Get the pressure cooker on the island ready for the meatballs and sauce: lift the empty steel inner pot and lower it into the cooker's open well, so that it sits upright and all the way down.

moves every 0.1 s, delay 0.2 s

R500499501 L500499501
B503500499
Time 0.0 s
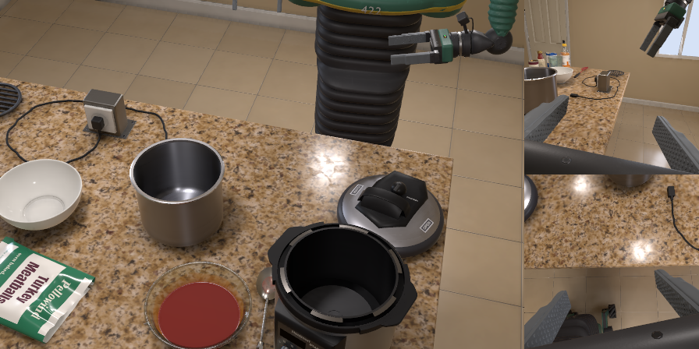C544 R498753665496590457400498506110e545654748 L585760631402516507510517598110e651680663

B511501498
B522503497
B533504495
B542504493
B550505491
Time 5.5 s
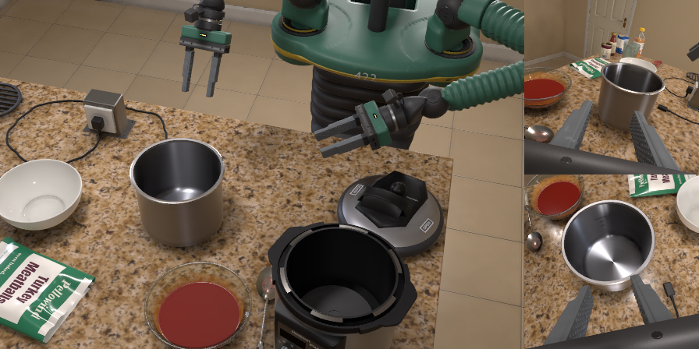C544 R460758578481584449405498531051e521653651 L529766542409535478477502597050e665720569

R479512491495506503500 L457506494505483492500e438497478
R480512492495506502500 L458506494505483493500e433494483
R481512491494506502500 L458507495505483493500e433494488
R480512491495506502500 L459506495505483492500e430494495
R480512491495506502500 L460506495505483492500
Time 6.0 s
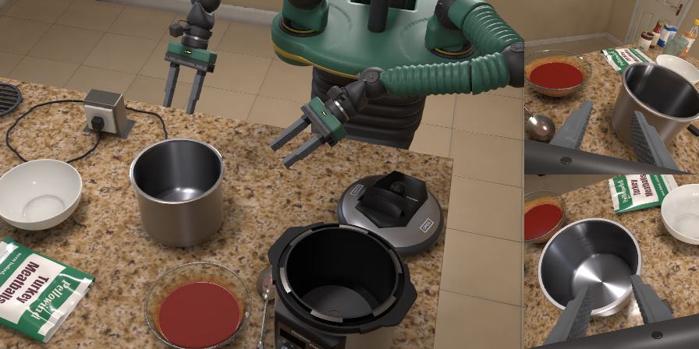C544 R449766571473579444409498541051e511656642 L506770537425550457449497586050e633718558

R479511491495506502500 L460506496505483493500
R479509490495506503500 L461505497505483493500
R479509489495506503500 L462505498505484492500
R481507490495506503500 L467504499505486493500
R483505492496505502500 L473503500504488495500
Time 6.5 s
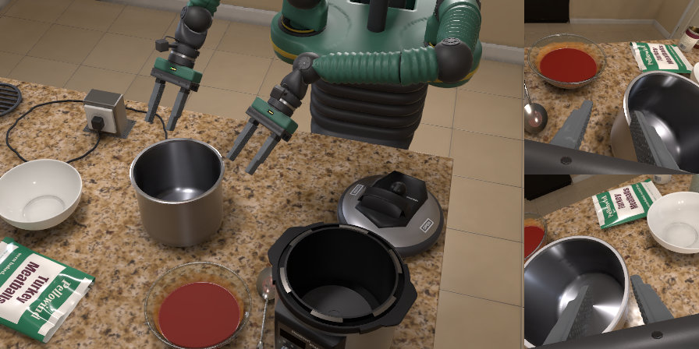C544 R438774565465573442414499551051e503662632 L484774534448564444425498567050e597718563

R490502494497503502500 L482501500502491497500
R495500497498502501500 L490499501501495498500
R500498499 L498498501500498499500
L501498501
hold
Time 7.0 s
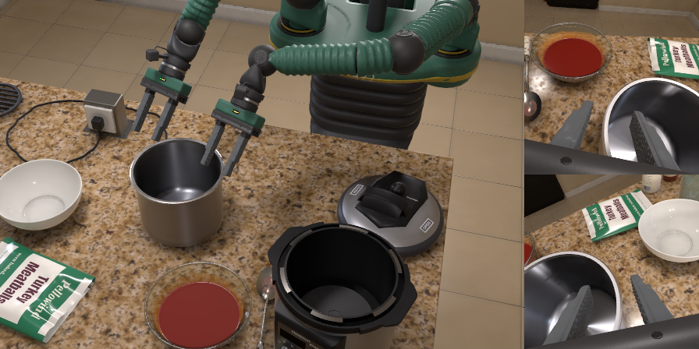C544 R431776562460570440417500556051e500665627 L475776533460570440417500556050e581719571

L501498501500500500500
hold
hold
hold
R501498501
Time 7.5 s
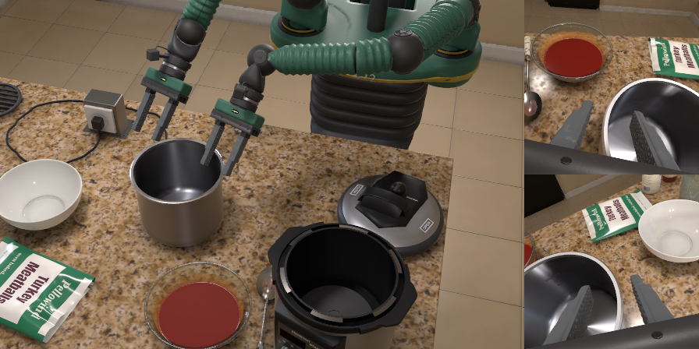C544 R432776562460570440417500556051e500665627 L475776533460570440417500556050e580719571

L503497501
L504497501
L503497501
hold
hold
R501502500 L501502500
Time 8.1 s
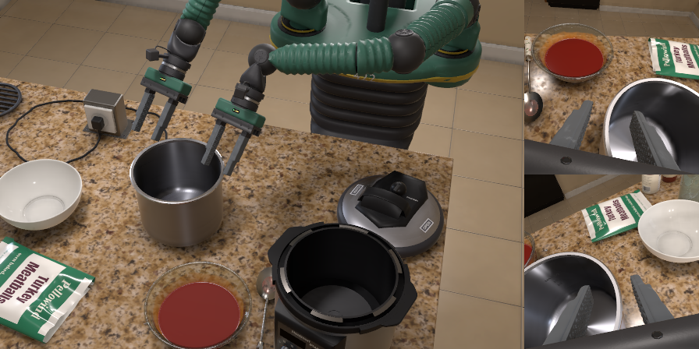C544 R432776562460570440417500556051e500665627 L475775533460569440417500556050e581719571

R500506498 L500506499
R498513495 L497514496
R496519493 L495520493
R496522493 L495523493
R497521494 L496522495
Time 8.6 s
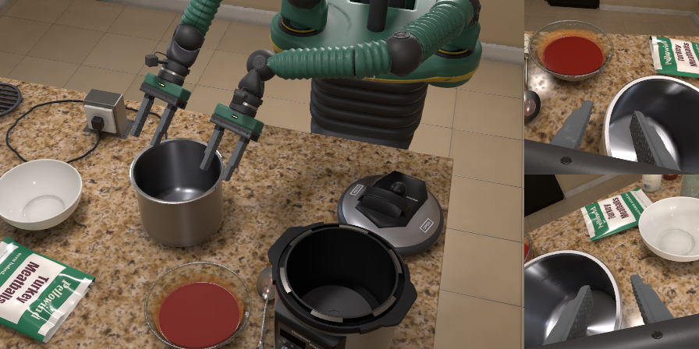C544 R430782560460570440417500556051e497669621 L474781531460570440417500555050e579723572

R499516497 L499516497
R500509500 L501509499
R502502501
L502499502
hold
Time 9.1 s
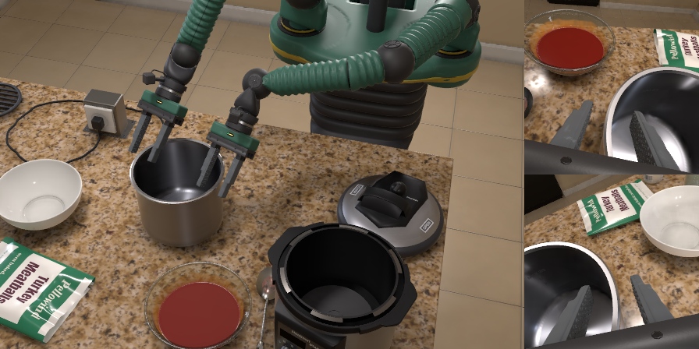C544 R429790558460570440417500556051e494675616 L472790529460570440417500555050e577728573

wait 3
R502498501
R503497502
hold
R502497501
hold
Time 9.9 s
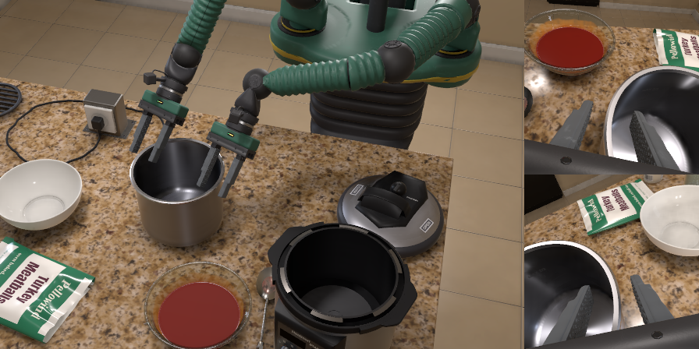C544 R429790559460570440417500556051e495675616 L472790530460569440417500556050e577728573

hold
R501498501500500501460 L501499501500500500460
R501498501500500501460 L501498501500500500460
R502498501500500500460 L502498501500500500460
R502498501499500500472 L502498501500500500467
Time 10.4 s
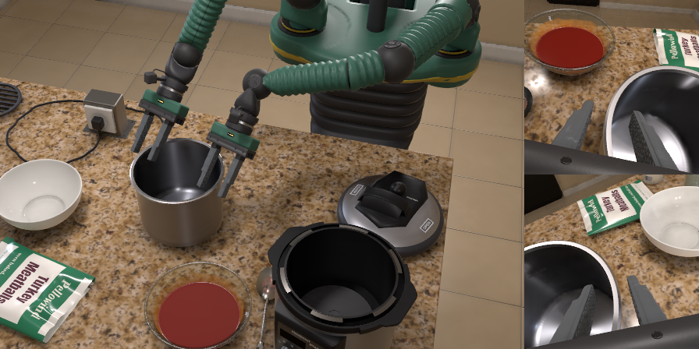C544 R429789558460570440417500556028e495675615 L472790530460570440417500556034e577728573

hold
hold
R498498498500502500500e496502501
Re492501506
Re489500510
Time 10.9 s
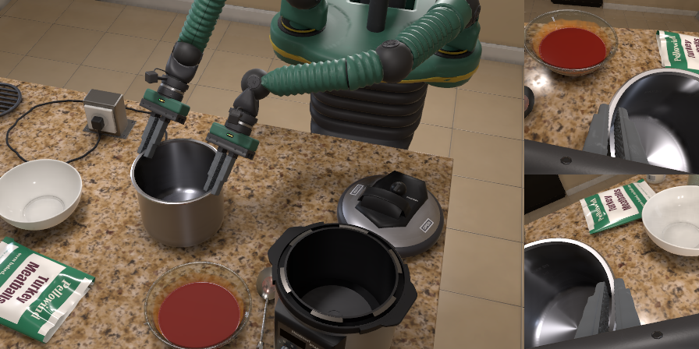C544 R430789559461570440416500554010e494674617 L472790529462569439415500553010e576728574

Re488500511
R498496498 L501496504
R498491499 L501491504
R499481499 L501482504
R500468499 L503469505
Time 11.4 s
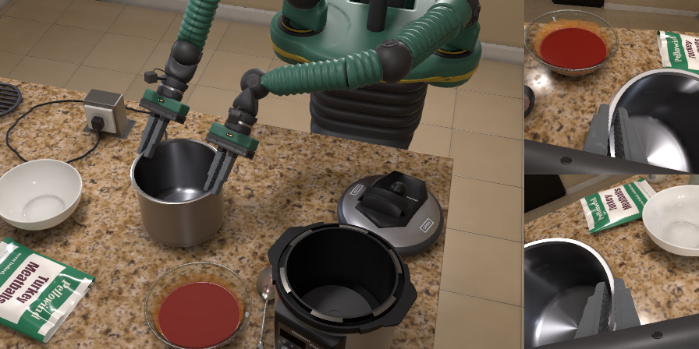C544 R430789559462570440416500554010e490673623 L472789529462570439415500553010e576727574

R501456498 L505457504
R503446496498502501500 L507447502
R506444492 L509446500e510480496
R507451490 L511453497500502501500e510483496
R508458488 L511460496
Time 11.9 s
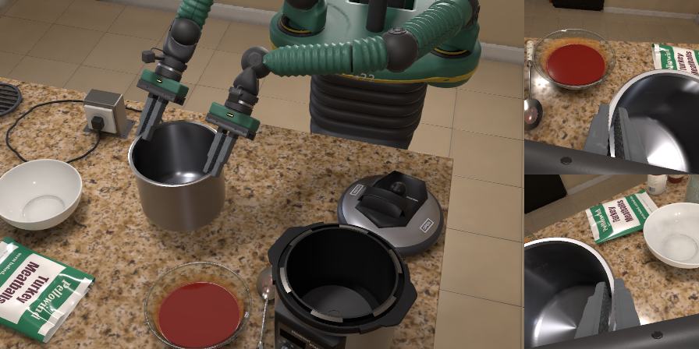C544 R432769558462571441415500553010e497663636 L474769527462570439415500553010e579717573

R508460486498501500500 L512462494
R510458484e489498530 L515461493500502500500
R513451482497500501500e496497523 L518460491
R519452478e503497510 L524459487500502500500
R525456472498500501500e507497499 L530459482500501500500
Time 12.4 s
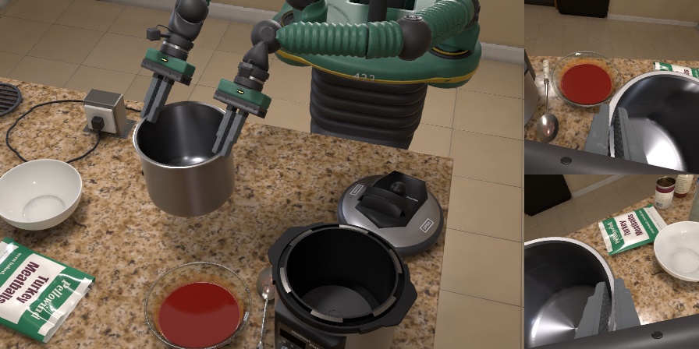C544 R438750550463571440414500552010e495660651 L481750521463569438414500551009e585708571

R530459467498500501500e509497491 L535461477
R532463465498500501500 L537465474500502500500
R534468463498499501500 L539471473500501500500
R535473463497499501500 L540475473500500500500
R536479462497499501500 L541481472500500500500
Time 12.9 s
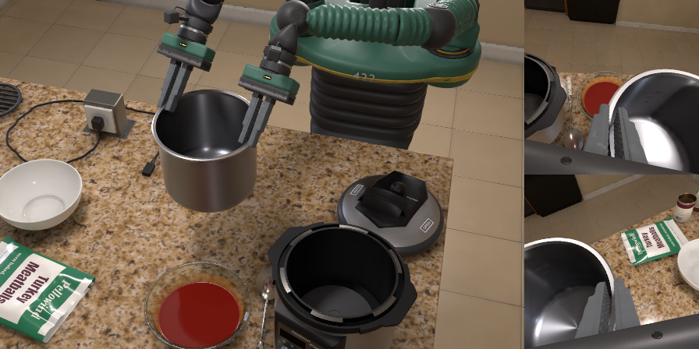C544 R454733534466571439412499548010e498660648 L498733507466569436412500547009e597700568

R537484461498499501500 L541485471500501500500
R538489460498499500500 L542490470501501500500
R538493460497498500500 L543494469500500500500
R539495460498498501500 L543496469500500500500e526507492
R539495461498498501500 L543496470500500500500e524509492
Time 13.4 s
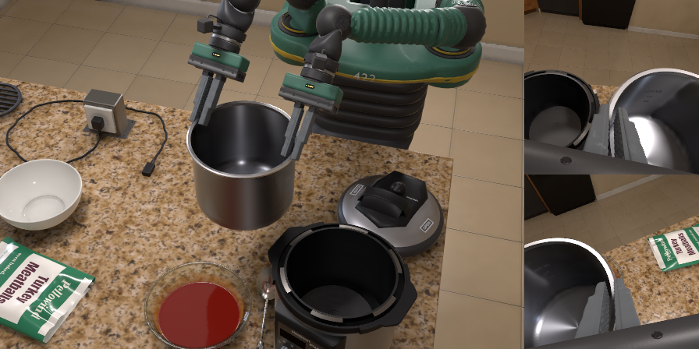C544 R474728513469571436410500544010e498663634 L519728489470569435409500542009e611699565

R539495461498498500500 L543496470500500500500
R539495461498498500500 L542497470500500500500
R539496461498498500500 L542497470500500500500
R539496460497498500500 L542497470500500500500
R539497460497498500500 L542497470500499500500
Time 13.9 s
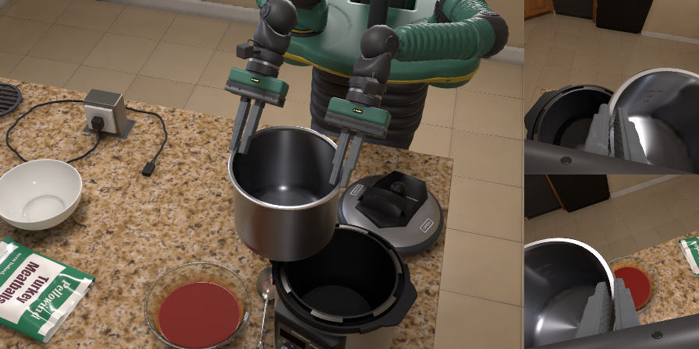C544 R494728493472571435408499539010e501672615 L541728471473569433407500538009e621702562

R538496461498498501500 L542498470500499501500
R535497464498499501500 L538498473
R530497470497499500500 L533498478500501500500
R521497479497500500500 L523497486499501500500
R512496488 L514496495499501500500
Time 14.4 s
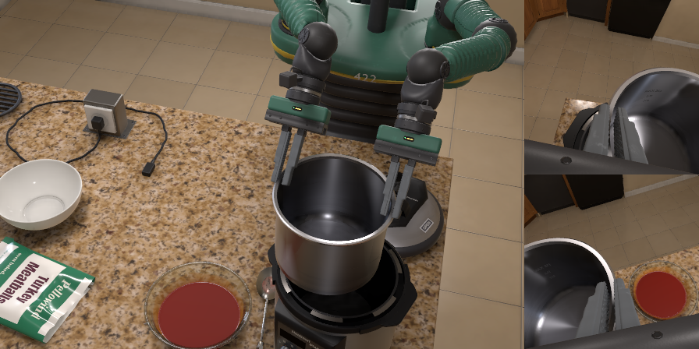C544 R514729473476571434406500534009e513687596 L562729454476570432406499533009e623705561

R504496496498501500500 L506496501
hold
R497495502
hold
hold
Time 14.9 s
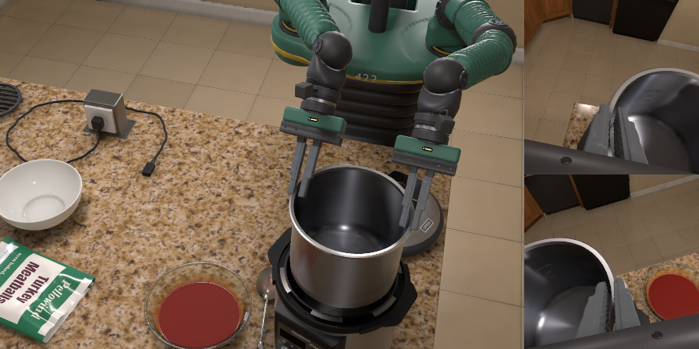C544 R518729469477570433405500533009e517691592 L566730450477569431405500531009e623705561

R498500504 L499500508
R498504506 L499504510
R497509507 L498508512
R497512507 L498512511
R497514505 L498515509
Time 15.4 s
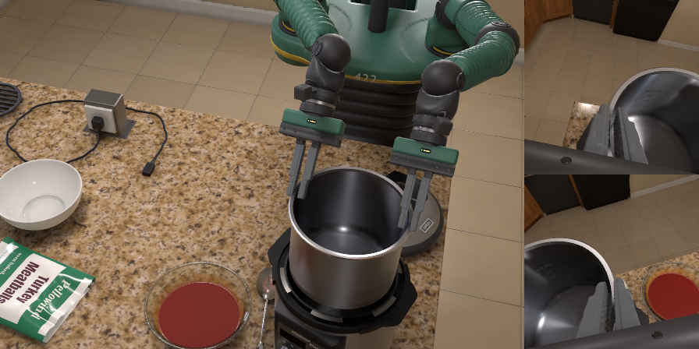C544 R518732470477570432405500532009e515689594 L566733452477569431405500531009e627706560

R498516503 L499517507
R499523501 L499523506
R499529501 L500530505
R498534502 L499535506
R498537502 L499537506e506524495
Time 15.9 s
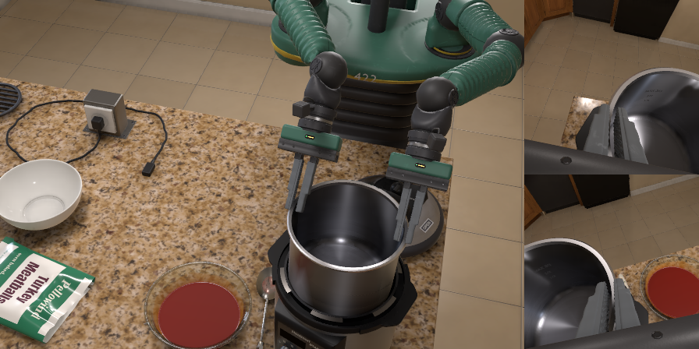C544 R518746471477570432405500533009e512690594 L566746452477569431405500531009e632712559

R498539502 L499539506
R498538502 L499538506
R499533502 L500534506
R499527503 L500528507
R498518503 L499519507
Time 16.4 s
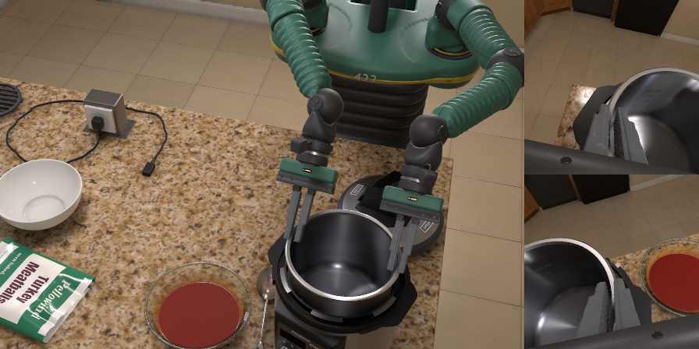C544 R517765471477570432405500533009e512695591 L566765452477569431405500531009e635721558

R498510502 L499511506
R498506502 L499507506
R498504501 L499505506
R498500501
hold
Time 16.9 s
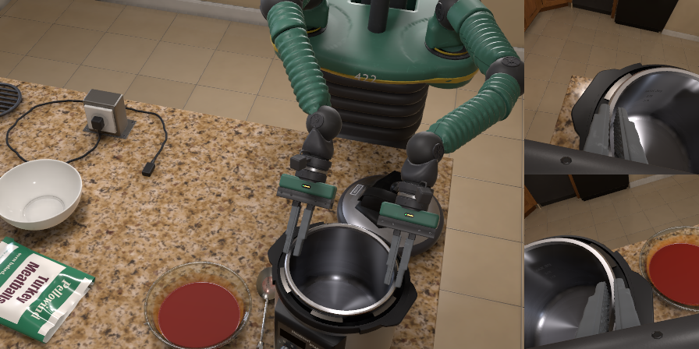C544 R517775471477570432405500533009e512699589 L566775453477568431405500531009e636726557

hold
R498497500500502501531 L500500504501503499531
R499496500 L500499504
R499496501 L500497503
R500496502 L500495502
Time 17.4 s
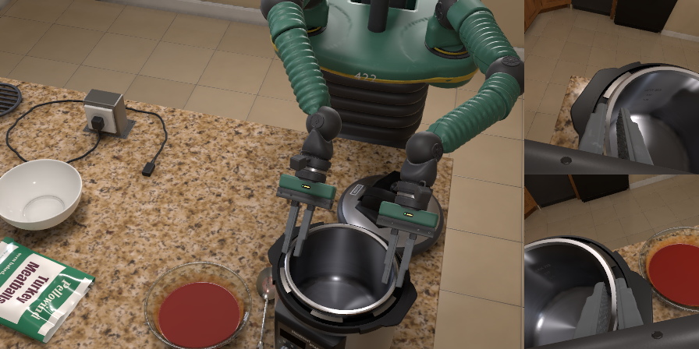C544 R517775471476569432406500533028e513700589 L566775453477569431406501533030e636726557

R500493503 L500492503
R501489505 L500488505
R502481509 L502481510
R504474515 L505474515
R508467524 L508468523
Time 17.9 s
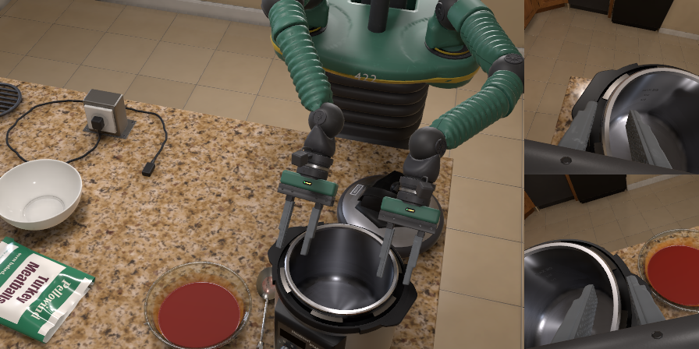C544 R518770472475569432406500534040e513696590 L566771455476569432406500534040e638723558

R511464532 L511465531
R513465537 L513465537e528483511
R513469538 L514468538501500500500
R511475534 L512474533
R509482528 L509481527
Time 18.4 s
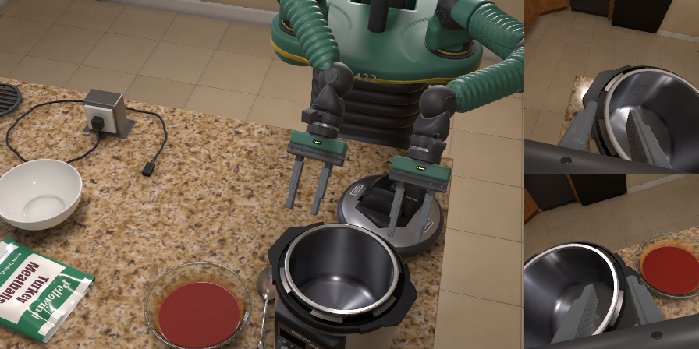C544 R523753488475569432406500534040e512678603 L572754471476569432406500534040e652713563

R506489519 L505488519
R503493511 L503493511
R500497506 L501497505
R499498502
L499498502
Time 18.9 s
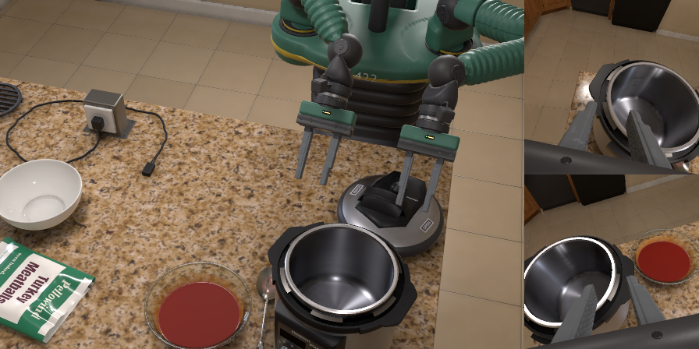C544 R527748497475569432406499534040e514671610 L575748479476569432406500534040e658709567

hold
hold
hold
R498498503 L498498502
R497498503 L497498502
hold
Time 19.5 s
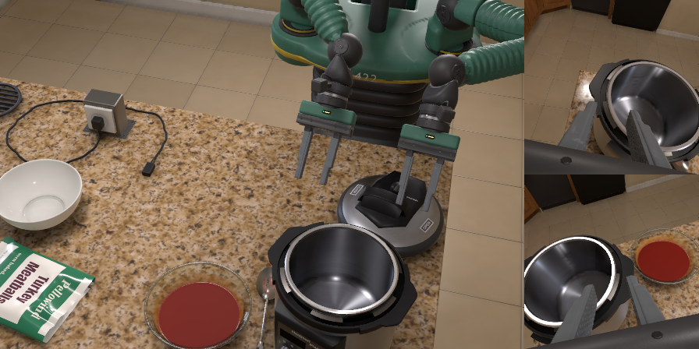C544 R527748497475569433406499534040e514671610 L575748480476569432406500534040e658709567

hold
hold
hold
hold
hold
